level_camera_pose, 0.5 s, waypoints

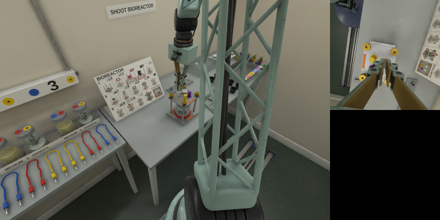R 85 507 725, 0 100 1, -74 0 67, 5. Base. Camera 738, 0 69 72, 100 0 0
R521627431500600501426500567005 B500500500

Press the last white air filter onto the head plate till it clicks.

R521629431500600500426500568000
